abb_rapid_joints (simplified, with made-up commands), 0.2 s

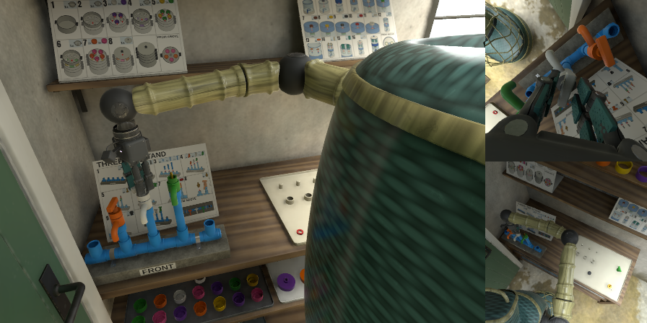R joints 95 -6 86 83 -85 -86 154, 626 346 302, 0 0 -100, 91 42 0, 32. Torso joints 777. Base. Camera -90 328 722, 81 -34 -48, -41 -91 -4
MoveAbsJ [94.6,-6.0,86.0,83.4,-84.8,-86.3,153.9], v10, fine, tool0;
g_MoveTo 32.2;
Set_torso [776.6];
Set_base [0.0,0.0,0.0];

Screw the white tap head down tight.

MoveAbsJ [95.5,-5.7,87.0,83.8,-84.3,-86.8,149.1], v20, fine, tool0;
g_MoveTo 40.2;
